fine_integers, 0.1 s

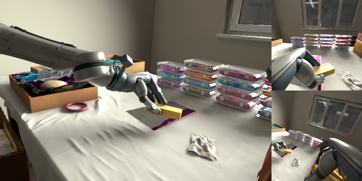R 502 -286 989, 32 38 -87, 95 -10 31, 93, tips 15 -10 122, 21 103 119, 4 105 123, -13 105 119, -28 101 98. L 703 -15 786, 31 -61 -73, -95 -24 -20, 30, tips 16 -19 122, 21 -61 123, 4 -67 124, -13 -63 120, -28 -60 108. Camera 236 -291 1001, 75 58 -31, 63 -78 4
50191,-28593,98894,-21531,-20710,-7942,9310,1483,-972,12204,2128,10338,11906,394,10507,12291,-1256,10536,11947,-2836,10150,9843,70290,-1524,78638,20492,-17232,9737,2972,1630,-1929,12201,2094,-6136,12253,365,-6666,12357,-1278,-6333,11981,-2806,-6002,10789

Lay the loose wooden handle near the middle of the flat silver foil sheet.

50185,-28595,98888,-21532,-20711,-7942,9310,1481,-970,12204,2128,10337,11907,393,10506,12291,-1256,10535,11947,-2836,10149,9843,71880,-74,78938,22204,-15728,10215,1472,1551,-2348,12204,2095,-6149,12214,388,-6335,12265,-1250,-6162,11915,-2789,-5965,10789
